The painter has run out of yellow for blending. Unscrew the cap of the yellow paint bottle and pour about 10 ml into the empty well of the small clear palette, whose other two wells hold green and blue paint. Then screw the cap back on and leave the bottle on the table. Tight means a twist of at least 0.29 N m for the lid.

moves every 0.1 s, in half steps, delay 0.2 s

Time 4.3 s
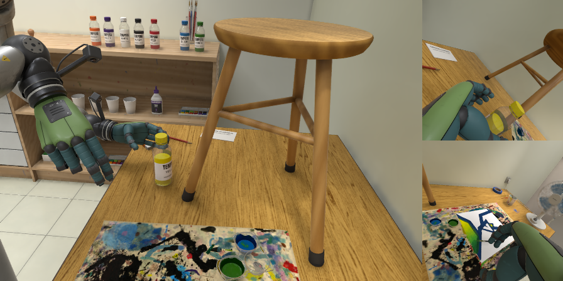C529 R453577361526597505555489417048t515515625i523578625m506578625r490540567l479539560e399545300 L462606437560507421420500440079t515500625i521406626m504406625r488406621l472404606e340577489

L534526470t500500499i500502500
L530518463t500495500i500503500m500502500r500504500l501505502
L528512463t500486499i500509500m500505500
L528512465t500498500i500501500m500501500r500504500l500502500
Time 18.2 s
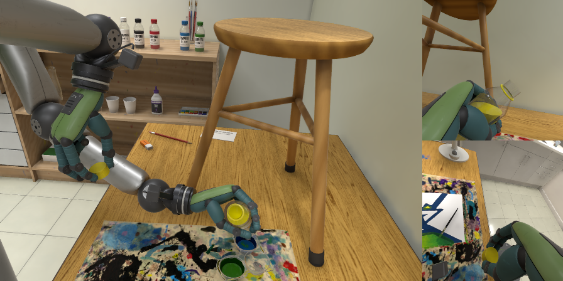C529 R453577360525597505439520424022t517528624i523565625m506566625r490543556l478542551e413501312 L527612362571544445432561460005t516469622i521445623m504455622r487448621l472433609e407583420

L525518511519496496500e545464493
Rt501540481i498479492 L513512508512498499500
L506506503
hold
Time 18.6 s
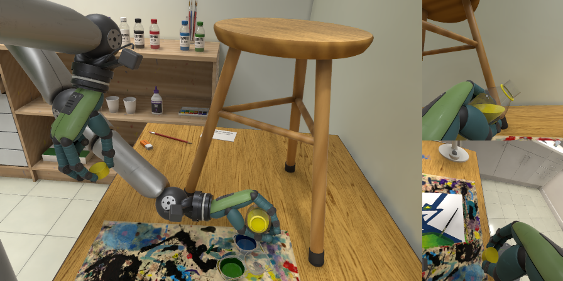C529 R453577361525597505439520424022t517528624i523565625m506566625r490543556l478542551e413501312 L537616366576549458437570467004t516469622i521445623m504455622r487448621l472433609e421573418

hold
hold
Rt507539482m499477489
hold
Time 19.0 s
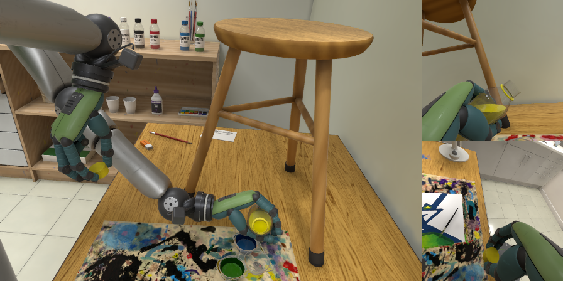C529 R453577361525597505439520424022t512529624i524564625m506568625r490543556l478542551e413501312 L538617366576550460437571469004t516469622i521445623m504455622r487448621l472433609e423572417

hold
hold
hold
Rt509539481
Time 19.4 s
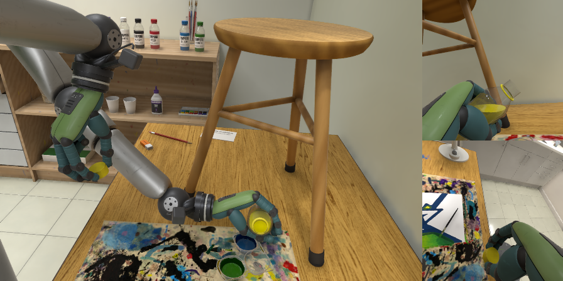C529 R453577361525597505439520424022t512529624i525563625m508568625r490543556l478542551e413501312 L538617366576550460437571469004t516469622i521445623m504455622r487448621l472433609e423572417

hold
hold
hold
hold
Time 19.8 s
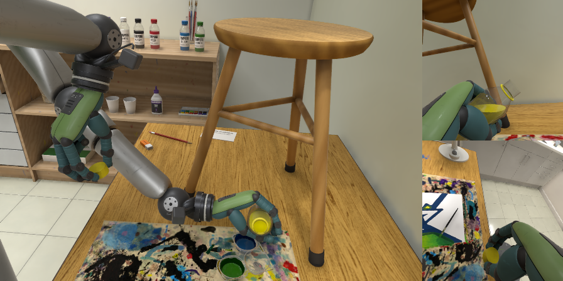C529 R453577361525597505439520424022t513529624i525563625m508568625r490543556l478542551e413501312 L537617366576550460437571469004t516469622i521445623m504455622r487448621l472433609e423572417

Rt509540481
hold
hold
hold
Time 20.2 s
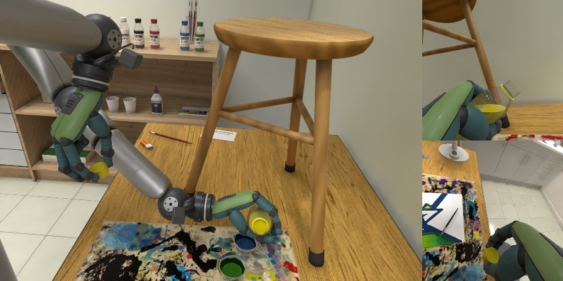C529 R453577360525597505439520424022t514529624i525563625m508567625r490543556l478542551e413501312 L537617366576550460437571469004t516469622i521445623m504455622r487448621l472433609e423572417

hold
L503500508512500497500
L506502517525500497500e504504519
L504502517531500495500
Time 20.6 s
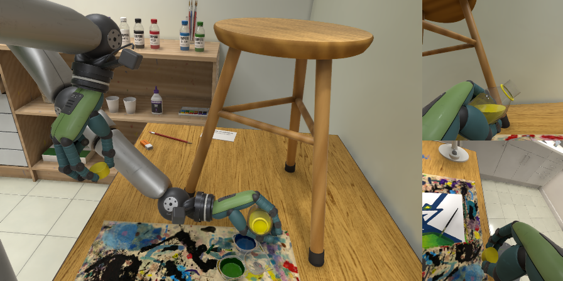C529 R453577360525597505439520424022t517528624i525564625m508566625r490543556l478542551e413501312 L537617366576550460437571469004t516469622i521445623m504455622r487448621l472433609e423572417

L503500510531500495500
L501498506531500495500
L501498506529500495500
L500500504525500495500
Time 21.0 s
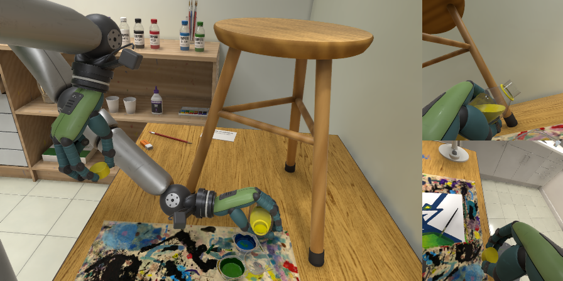C529 R453577361525597505439520424022t517528624i525564625m508566625r490543556l478542551e413501312 L538618370578555470439578484004t516469622i521445623m504455622r487448621l472433609e423573420

L500500502521500496500
L500500502516500498500
L500498500510500499500
hold
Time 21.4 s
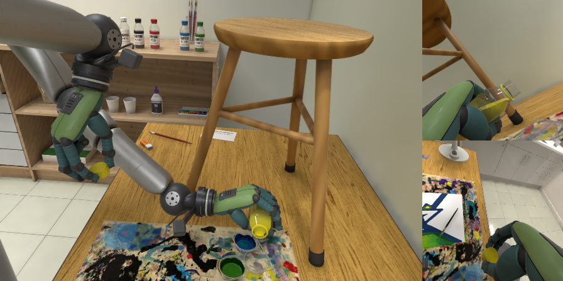C529 R453577360525597505439520424022t517528624i525564625m508566625r490543556l478542551e413501312 L539618371580557481442581499004t516469622i521445623m504455622r487448621l472433609e422574421

Rt504540480m498480491 L500498500502500500500
hold
hold
hold
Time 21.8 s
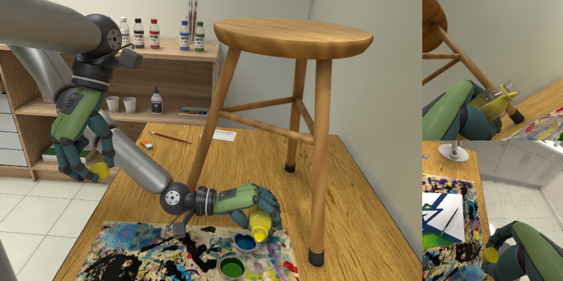C529 R453577360525597505439520424022t517528624i525564625m507566625r490543556l478542551e413501312 L539618371580557483442582503004t516469622i521445623m504455622r487448621l472433609e421574421

hold
hold
hold
hold
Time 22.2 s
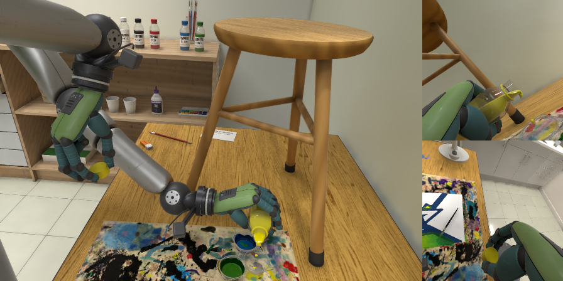C529 R453577361525597505439520424022t517528624i525564625m507566625r490543556l478542551e413501312 L539618371580557484442582503004t516469622i521445623m504455622r487448621l472433609e421575421

hold
hold
hold
hold
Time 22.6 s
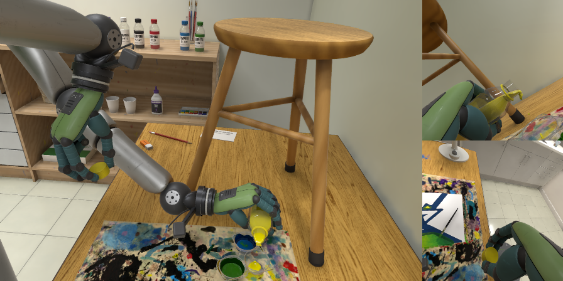C529 R453577360525597505439520424022t517528624i525564625m507566625r490543556l478542551e413501312 L539618371580557484442582503004t516469622i521445623m504455622r487448621l472433609e421575421

Rt503540481
hold
hold
hold
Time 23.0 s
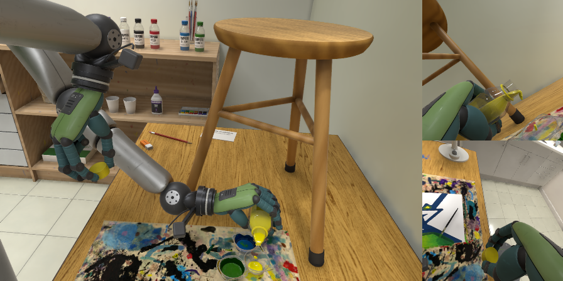C529 R453577360525597505439520424022t517528624i525564625m507566625r490543556l478542551e413501312 L539618371580557484442582503004t516469622i521445623m504455622r487448621l472433609e421575421

hold
hold
hold
hold
